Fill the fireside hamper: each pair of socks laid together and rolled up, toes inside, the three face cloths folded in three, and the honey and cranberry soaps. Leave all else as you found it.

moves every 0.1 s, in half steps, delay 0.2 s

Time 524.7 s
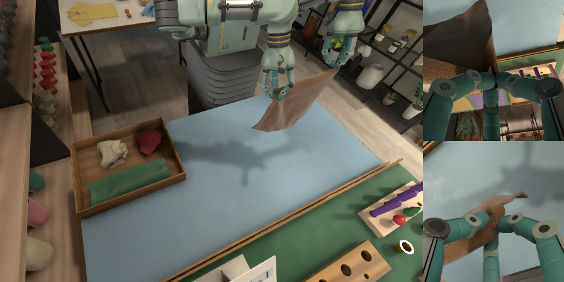C554 R561609375520594472421532553007t500486645i506506643m489502643e480562398 L611593398514594469574511566001t500511645i507498643m497494642e637557475

L498498502
hold
hold
hold
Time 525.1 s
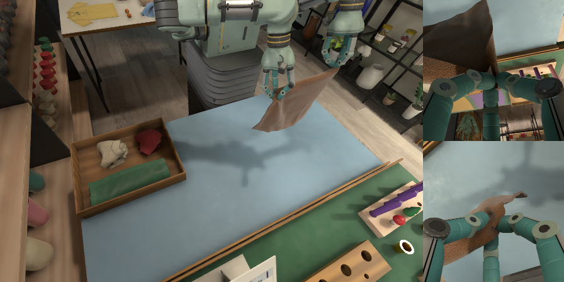C554 R561610375520594472422532553007t500486645i506506643m489502643e480562398 L610593398514594469574511566001t500511645i507498643m497494642e637557475

hold
hold
hold
hold
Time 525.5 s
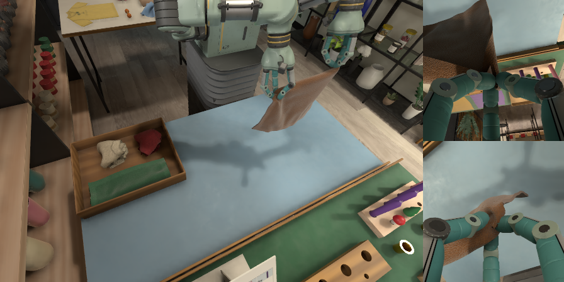C554 R561610375520594472422532553007t500486645i506506643m489502643e480562398 L610593398514594469574511566001t500511645i507498643m497494642e637557475

hold
hold
hold
hold
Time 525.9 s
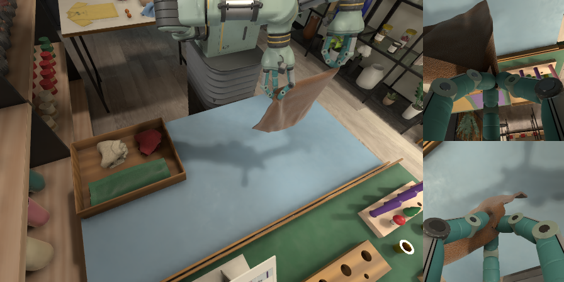C554 R561610375520594472422532553007t500486645i506506643m489502643e480562398 L610593398514594469574511566001t500511645i507498643m497494642e637557475

hold
hold
hold
hold
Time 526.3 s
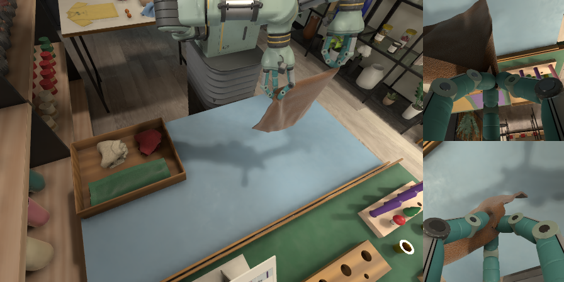C554 R561609375520594472422532553007t500486645i506506643m489502643e480562398 L610593398514594469574511566001t500511645i507498643m497494642e637557475

hold
hold
hold
hold
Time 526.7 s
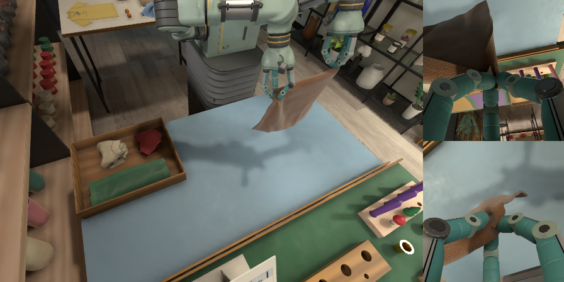C554 R561609375520594472422532553007t500486645i506506643m489502643e480562398 L610593398514594469574511566001t500511645i507498643m497494642e637557475

hold
hold
hold
hold
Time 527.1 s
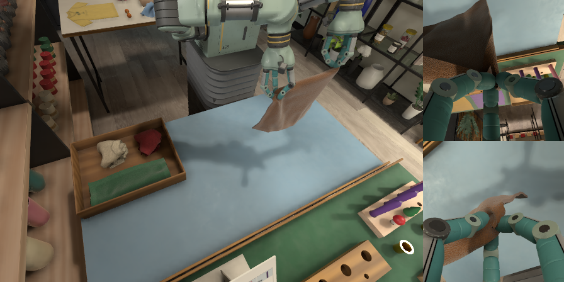C554 R561609375520594472422532553007t500486645i506506643m489502643e480562398 L610593398514594469574511566001t500511645i507498643m497494642e637557475

hold
hold
hold
hold
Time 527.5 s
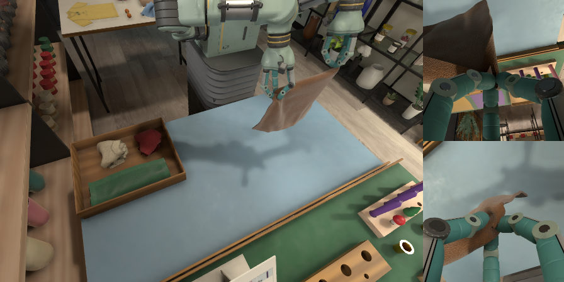C554 R561610375520594472422532553007t500486645i506506643m489502643e480562398 L610593398514594469574511566001t500511645i507498643m497494642e637557475

hold
R506520492500502500500 L504512492498492504500
R515544485498506500500 L511528483496482506500
R521562477498508500500 L515542475496476508500
R523564475498510500500 L516544473496474508500
R523562477498510500500 L516542473494476508500
R521562479496510500500 L513540475494476508500
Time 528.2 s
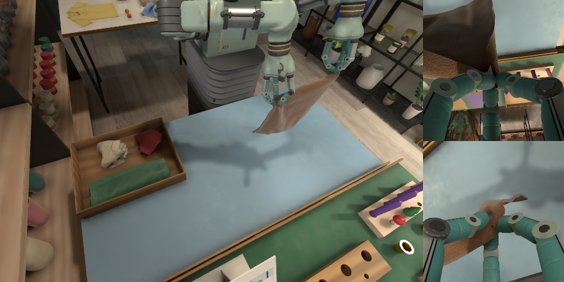C554 R563616373519594471423533555007t500486645i507506643m489502643e482566396 L612598395514594468568514572001t500511645i507498643m497494642e638560473

R519562479496508500500 L513540477494476508500
R521562477496508500500 L513540475494474508500
R521564477498508500500 L513542475494476508500
R519564479498508500500 L513542475494478506500
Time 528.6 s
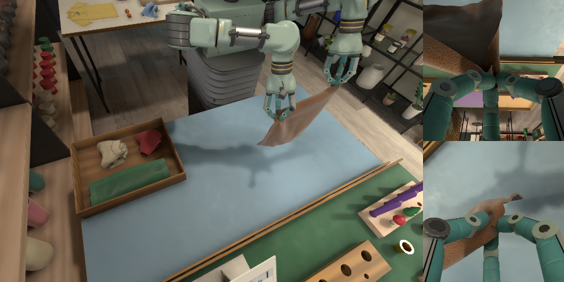C554 R568628368517593468426533559007t500486645i507506643m489503643e487572393 L615606390515593467555520581001t500511645i507498643m497494642e640566469

R508562494498506498500 L506546492496484504500
R497558514 L495550512
R486550529 L486546531500502500500
R482540537 L482538539500508498500
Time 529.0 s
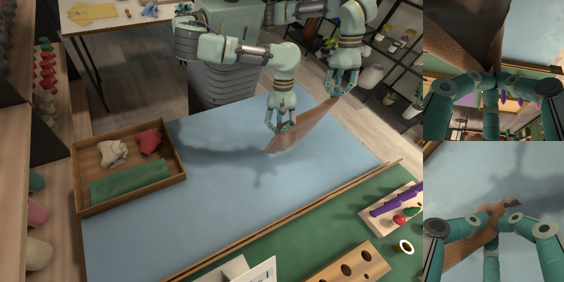C554 R571640364515593467429534562007t500486645i507506643m489503643e492579391 L617614385515593466542525587001t500511645i507498643m497494642e641572466

R480534539 L482534539502510496500
R480532539 L482534539502510496500
R479538543504500502500 L479538543506512498500
R477542547508500504500 L477542547510512501500m511510492
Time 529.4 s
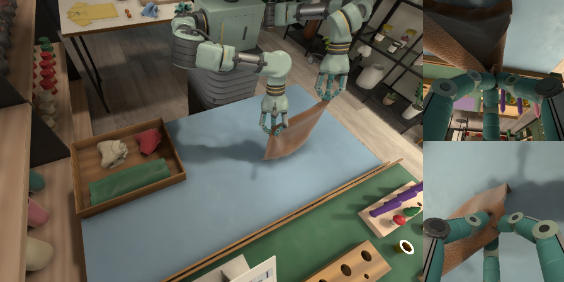C554 R569648369516593466430535562007t500486645i507506643m489503643e489583389 L615622391515593466545524586001t500511645i507498643m497494642e645577469

R477544551510500507500 L475544551512512501500
R475544551510500505500 L475544551512512501500
R475544551512500505500 L475544553512514501500
R475544551512500505500i488491492 L477546551512514501500
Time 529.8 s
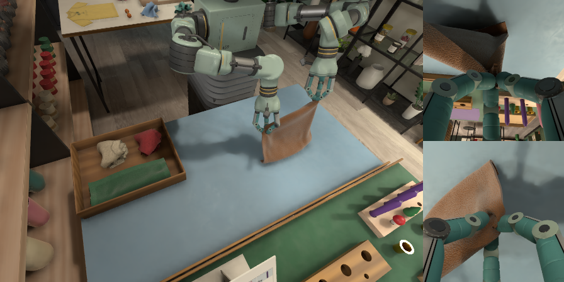C554 R565656377514594469429531563007t500486645i507506643m489503643e488587388 L611630399514594469551520584001t500511645i507498643m497495642e648580471

R475544551512500505500 L475546551512514501500
R477542547510500505500m516494491 L477542547512512501500
R484528533 L484528535
hold
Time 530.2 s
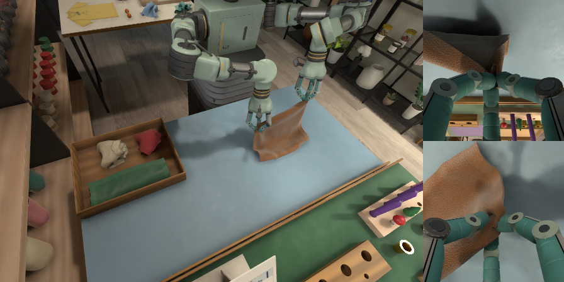C554 R561665387511596476428525565007t500486645i507506643m489503643e487592387 L607639408511596475558514580001t500512645i507498643m497495642e651584472

hold
hold
hold
hold
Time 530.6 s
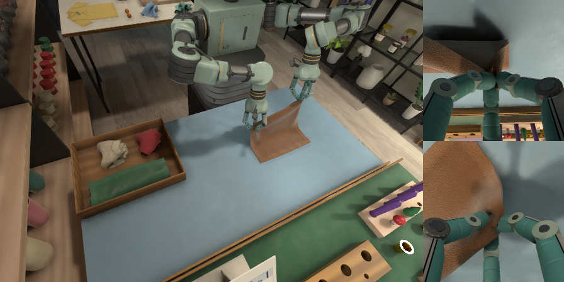C554 R559669391510597478428522566007t500486645i507506643m489503643e487594387 L605643412510597478561511579001t500512645i507498643m497495642e651586472

L498496500
R496498500
L498496500
hold
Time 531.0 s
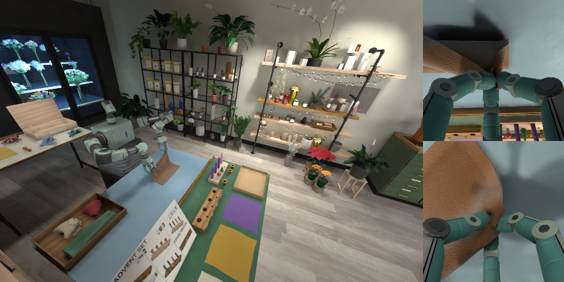C531 R384741509522597490403522502007t500486645i507506643m489503643e332666459 L404715556522597490494511599001t500512645i507498643m497495642e399658632

hold
L497498500
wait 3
R494504503503508503500 L480516509503508503500
R490510507506516506500 L463534517506514506500
R487514507507520507500 L451548522509518508500
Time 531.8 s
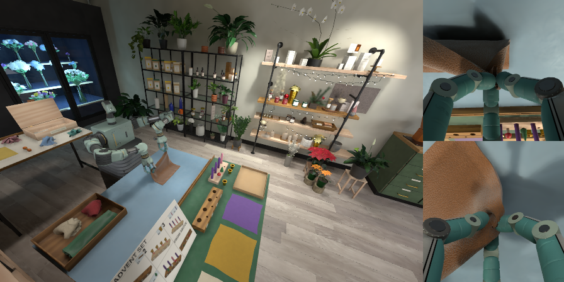C531 R383741509522597490403522502007t500486645i507506643m489503643e332666459 L404715556522597490494511599001t500512645i507498643m497495642e399658631

R487514507507522507500 L449550523507518510500
R487514507509522508500t500514493 L449550523507518510500
R487516507509522508500 L449552523507520510500
R489514506507518510500 L451552522509520508500
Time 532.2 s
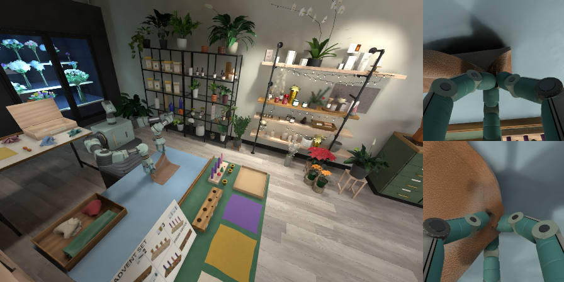C531 R382744510517598492403518514007t500486645i507506643m489503643e332669459 L397723559517598492503507600001t500512645i507498643m497495642e400662632

R492512503506516508500 L452556523507518510500
R492510503504516510500 L454558524506518508500
R492510503506516508500 L454558524504518510500
R493508504506514508500 L454558522506518508500
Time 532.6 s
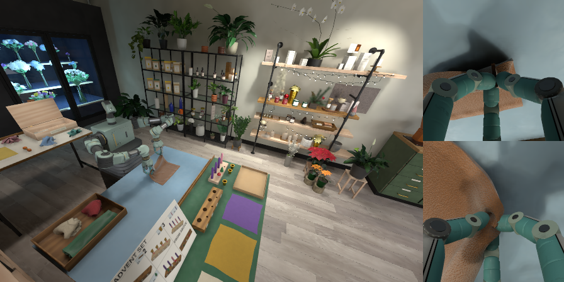C531 R380747511511599495404512526006t500486645i507506643m490503644e333672459 L388733563511599495515503599001t500512645i507498643m497495642e401668633

R494508503506514508500 L456554522506518508500
L469538514504512507500
hold
hold
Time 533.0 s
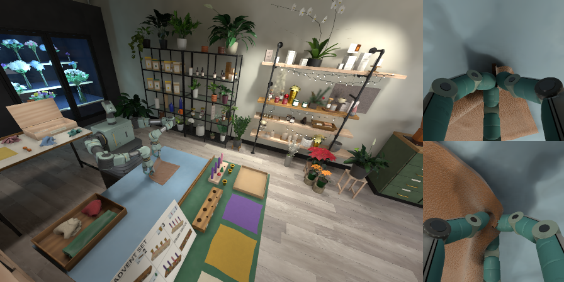C531 R379749512505600498407505535006t500487645i507506643m490503644e333675459 L380744567505600498525501597001t500512645i507498643m497495642e402676633

hold
Lm511509492
R496498499501502501500t500508496i493495496m510497495 L497496500t500493496i492502496m505506496
Rt500498499i504501501m499503500 L496496501501500499500t500504500i504495501m492499502
R496496499t500491501i512506503m491508503 Lt500511502i513491504m484494504
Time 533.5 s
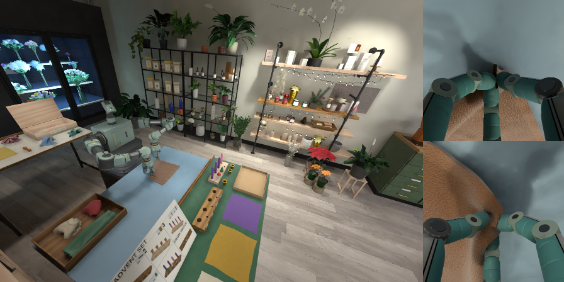C531 R379749512503600498407504537006t500487645i508506643m490503644e334675459 L378746568503600498528501596001t500512645i507498643m497495642e402677634

Rt500490501i513506503m489509503 L496498501t500512502i514490504m482493504
R497494500t500493501i511505503m491506503 L496496501t500506502i508495503m489495503
R497490500500502500500t500492500i510505501m491505501 L497492500t500508500i509494501m490494501
R499484499500504500500i506503500 L499486499499504499500i506496500m494496500
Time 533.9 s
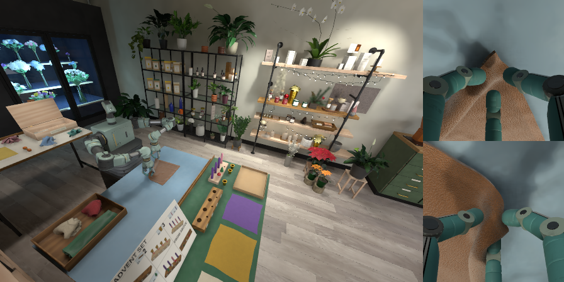C531 R378749512503600499408503538028t500477646i518511646m482511646e333676459 L378746569503600499528500596026t500523647i518490646m482490646e402677633

R500480500t500496500 L499482499
R501478499500506500500t500500501i501500500m499500500 L501480499500506500500t500501500i501499500m499500500
R508474494500516500500t500501500i499500500 L518478493501510501500
R517470489500528500500 L538474487501516501500
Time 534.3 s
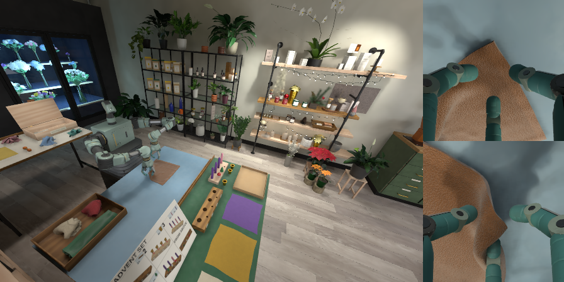C531 R378747511502600499408503540042t500471646i525514646m475514647e333674459 L378744568504600498530500595041t500528646i524486647m475486646e402676633

R523468486501534501500 L552472481501520501500
R523468486501534501500 L554472480501520501500
R521468484501534501500 L554474480501520501500
R521468484501536501500 L551474480500520500500
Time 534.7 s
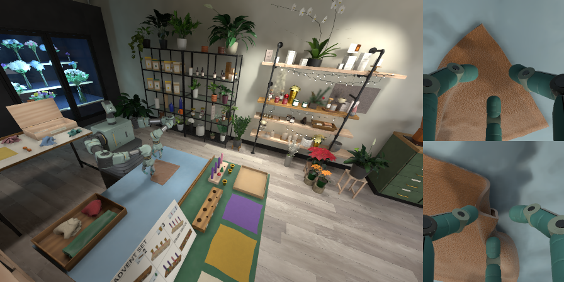C531 R382742509502600499416502554040t500472646i524514646m475514647e333672459 L385740566502600499539500592040t500528647i524486647m476486647e402672634

R521468484501536501500 L552472481500520500500
R521468484501536501500 L552472481501520501500
R522466483501534501500 L552472481501518501500
R521468484501532501500 L549474481501518501500
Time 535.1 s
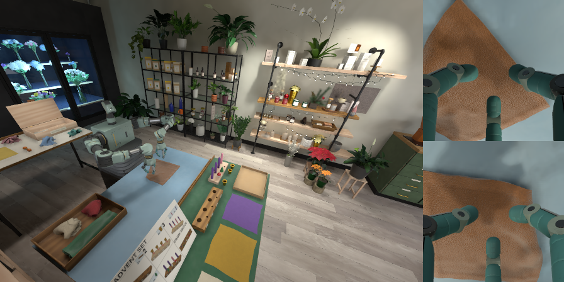C531 R386736507500600500430500572040t500472646i524514646m475514647e333670460 L395735562501600499550500586040t500528647i524486647m476486647e401669632

R515478490500522500500 L532482487
L514490494500506500500
hold
R496496501500500500500
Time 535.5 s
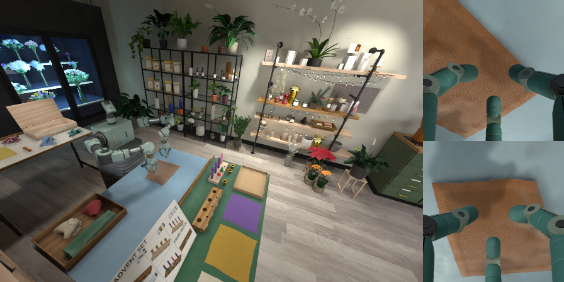C531 R390732504500600500444500583040t500472646i524514646m475514647e334668461 L403732559500600500558500581040t500528647i524486647m476486647e401665629

hold
R500500500500502500500 L503500500
R517510491500510500500 L525510491501506499500
R534522483500522500500 L552522481501514499500
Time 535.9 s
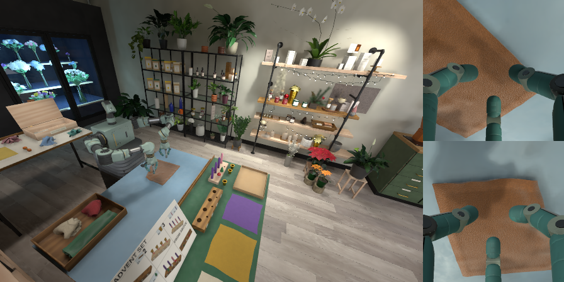C531 R390732504500600500444500583040t500472646i524514646m475514647e334668461 L403732559500600500559500581040t500528647i524486647m476486647e401665629

R548530477500528500500 L570530474500518500500
R551534474500530500500 L576532471500518500500
R551532474499530499500 L575532472499518499500
R548532477499532499500 L575532472499518499500
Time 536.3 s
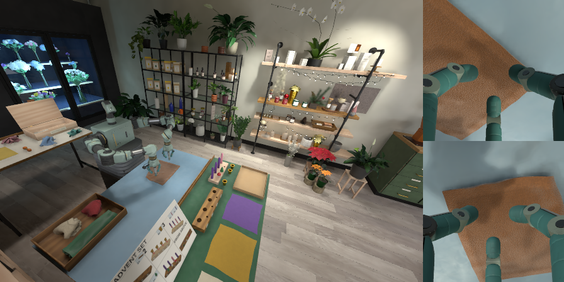C531 R396736501499600500456499590040t500472646i524514646m475514647e336670463 L413736556500600500565500576040t500528647i524486647m476486647e402667626

R548530477499532499500 L572530472499518499500
R546532478500530500500 L570532474500518497500
R538538481500522500500 L554538480500516497500
R527546487499516499500 L535546487500512497500
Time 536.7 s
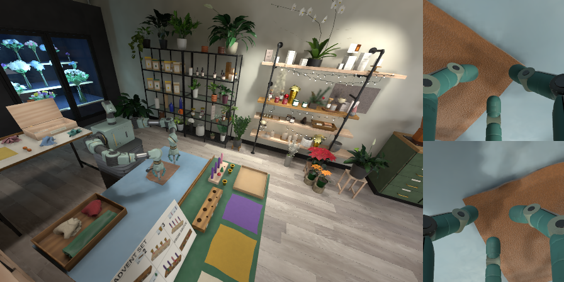C531 R405742496499600500474500597040t500472646i524514646m475514647e341675467 L426742551500600500573500568040t500528647i524486647m476486647e402671617

R518550493499512499500 L520548491500508500500
R514546494500510497500 L514546494499508499500
R510530496 L507530496
R503514497500504500500 L503514500
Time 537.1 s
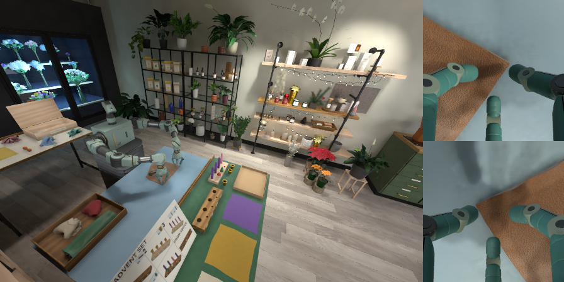C531 R411751494499600500485500599040t500472646i524514646m475514647e344681472 L434751548500600500578500562040t500528647i524486647m476486647e402677611

L500500500
hold
hold
hold
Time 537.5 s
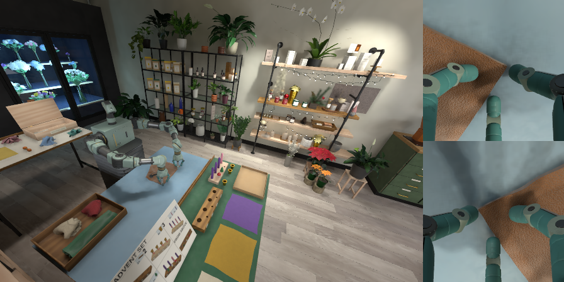C531 R412754494499600500487500599040t500472646i524514646m475514647e345684474 L435754547501600500579500561040t500528647i524486647m476486647e402680609

R497500500 L497500500
R497502500 L497502500
R497504500 L497502500
R496504501 L496502501
R496504501 L496504501
R496506501
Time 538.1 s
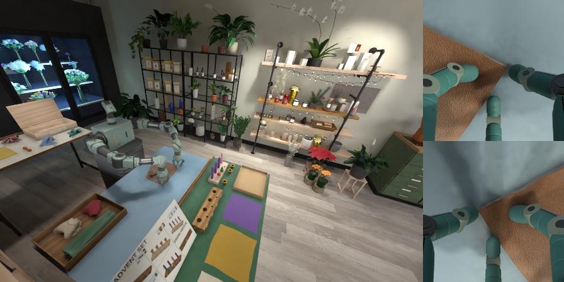C531 R412755493499600500487500599040t500472646i524514646m475514647e345684474 L435755547501600500579500561040t500528647i524486647m476486647e402680609

L499504501i501500500
hold
Ri501500501m501501500
Rt500503500i498499501m503499500 Lt500497500i499501501m503501500
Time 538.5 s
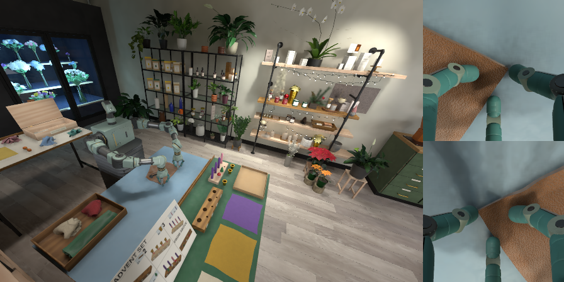C531 R412755494499600500487500599040t500472646i524514646m475514647e345685474 L435755547501600500579500561039t500528647i523486646m476486647e402680609

Rt500505498i494496498m508496497 Lt500496499i496503499m506503498
Rt500511496i486492494m515491493 Lt500498500i499501501m502501500
Rt500515494i480489490m520489490 Lt500495499i495503499m506503498
Rt500511496i486492494m514492494 Lt500491497i489506496m511506496
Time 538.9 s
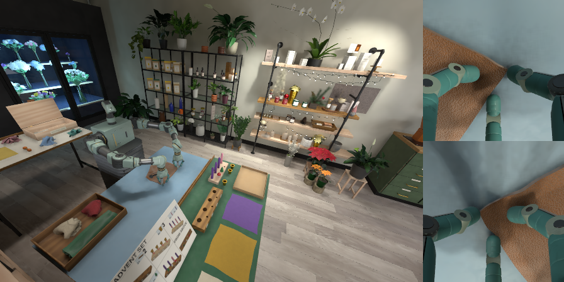C531 R412755494499600500487499599032t500476645i521512645m480512645e345685474 L435755547500600500579500561034t500525646i522487646m479488646e402681609

R499500501t500504499i495497499m505497499 L497502500t500488495i486508494m514508493
R497500500t500500502i500500502m500500502 Lt500493498i492505497m508505497
R497502500t500498502i502501502m498502502 Lt500499501i499501501m501501501
R497504500t500498502i503502503m497502503 L499498501t500503502i503498503m497498503
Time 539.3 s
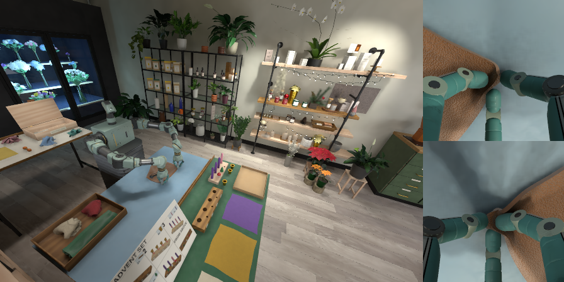C531 R412756494499600500487500599009t500485642i510506641m491505641e345685474 L435756547500600500579500561011t500515643i511493642m490494641e402681609

Rm497502503 L499500501t500502502i504498503m497498503
R496504501t500498502i504503503m497502502 L499502501m497498502
Rm498502501 Lt500501501i504498502
R496504501i505503503m498502501 L497502500m498499501
R496504501500500500500 L497504500t500501501i504498503m498499501
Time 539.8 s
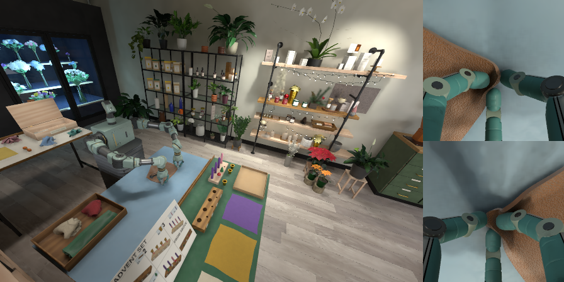C531 R412756493500600500487500599013t500484644i511506643m487507645e345685474 L435756547501600500579500561014t500517645i512493643m487493645e402681609

Rt500497501i505503503m498501501 Li505498503
Ri505503503 Lt500502501m498499501
Rt500495501i507504503m496502501 L497502500t500504501i506497503m497498501
Rt500495502m495503502 Lt500505501i507496503m496497501
Rt500495502i508505504m495503502 Lt500505501i508496503m496497501
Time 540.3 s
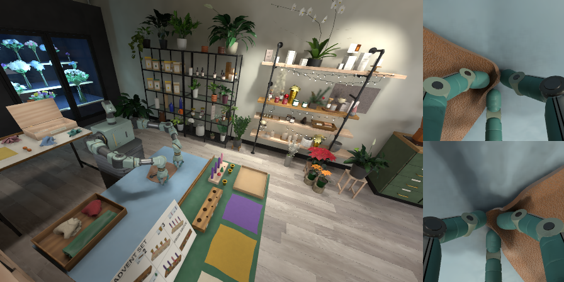C531 R412756494500600500487500599015t500483645i512506643m486508645e345685474 L435756547501600500579499561015t500517645i512493643m485492645e402681609

Rt500495502i508505504m495503502 Lt500504501i508495504m496497501
R496504499t500497501i506504503m498501501 Lt500502501i506497503m498499501
Rt500504499i498499500m506497498 Lt500495498i497502499m507504497
Rt500511496i491495496m513492494 Lt500488495i490506495m515509493
Rt500516493i484491491m519489489 Lt500484493i484509491m520512489
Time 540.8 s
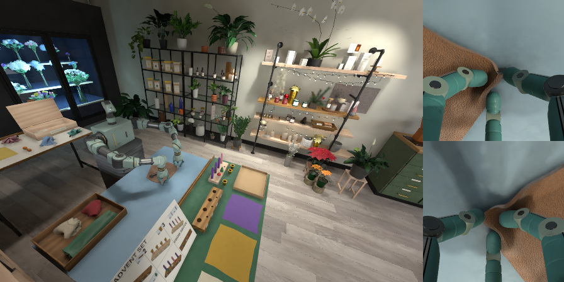C531 R412756494500600500487500599022t500479646i514508644m483510646e345685474 L435756547501600500579500561023t500521646i514492644m482489646e402681609

R497502500i486492492m515491491
Rt500510495i488493493m513493492 Lt500491496i489506494
R497502500t500509496 L499500501
hold
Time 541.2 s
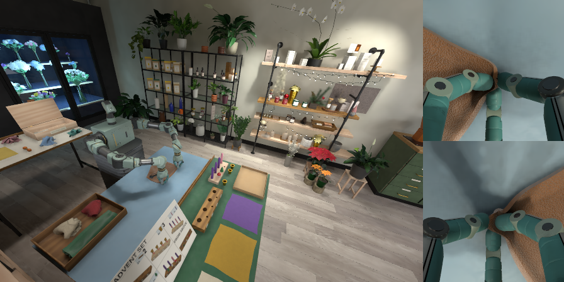C531 R412756494499600500487500599006t500488643i509506642m491505643e345685474 L435756547501600500579500561005t500512643i508496641m491495642e402681609

L499502501t500491496i489506494m513507493
Ri488493493
R497504500t500509495m513492492 Li488506494
L499504501
Lt500491495
Lt500490495i488507493
L499502501m514507492
hold
L499504501
Li487507493
hold
L499502501
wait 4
R494476503 L493476504501500501500
R489450506500500497500 L486450506
R482426510499500493500 L479426507500500497500t500489495
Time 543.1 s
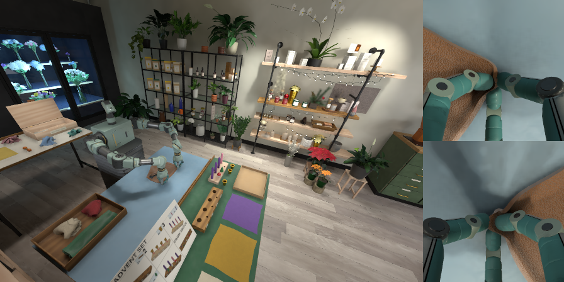C531 R412756494500600500487500599006t500488643i509506642m491505643e345686474 L435756547501600500579500561005t500512644i508496642m491495643e402681609

R473418510496500490500i487492493 L473420510497500492500m514508491
R469418512494500489500 L469418512496500487500m515508491
R469420512496500487500 L470420513496500487500t500489494i486508492
R472422512496500487500t500510495 L472422512496500487500
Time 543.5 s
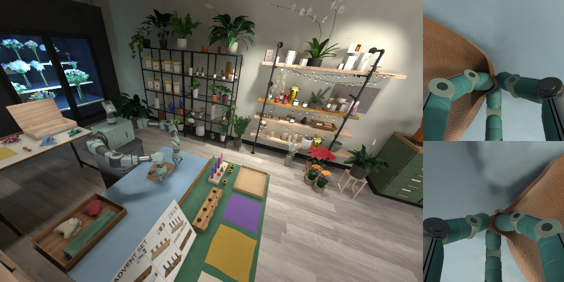C531 R410746495503600499487501599006t500488643i509506642m491505643e342679470 L432746548502600500579499561004t500511644i508496643m491495644e402674613

R473424510496500487500m514493491 L473424510494500489500
R470424510494500489500 L470422510494500489500t500488494
R470424510494500489500 L472422512494500489500
R479422507494500489500 L479422507496500487500m516508490
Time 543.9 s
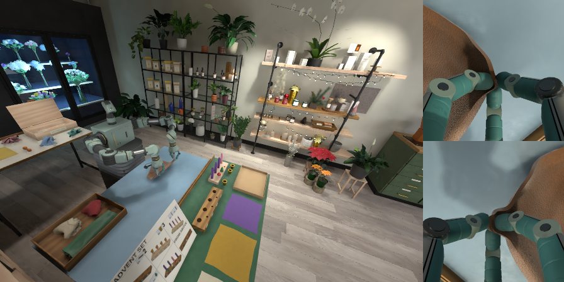C531 R405732497511599496487506599006t500488643i509505643m490505643e337670464 L427732550511599496579494561004t500511645i508496643m491496644e402665620

R489422503497500489500 L489422503497500489500
R496422501497500489500 L496422501496500490500
R497422500497500492500 L499422501497500492500
R497422503496500490500 L497424500496500490500
